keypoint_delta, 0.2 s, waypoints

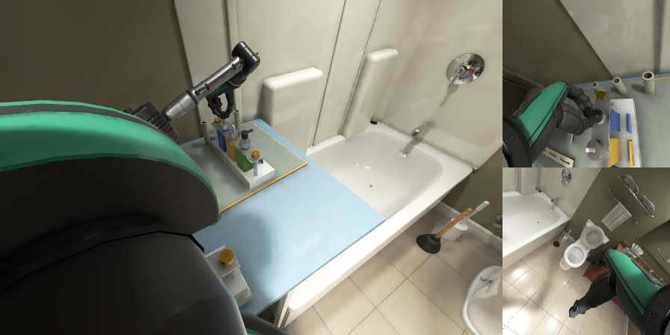R 584 42 -139, 0 100 0, 76 0 65, 96, tips 15 -12 123, 21 106 124, 4 106 125, -13 107 122, -28 104 102. L -110 355 663, -1 100 0, 91 1 -42, 15, tips 15 -31 124, 24 -62 125, 7 -61 125, -10 -43 56, -22 -41 51. Base. Head 50 42. Camera 554, -2 69 73, 100 3 0

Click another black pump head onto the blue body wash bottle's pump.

R500500501 L499504500487500506514501494t502484495i499507498m499509496r500500500l500500500 B500500500 E499499
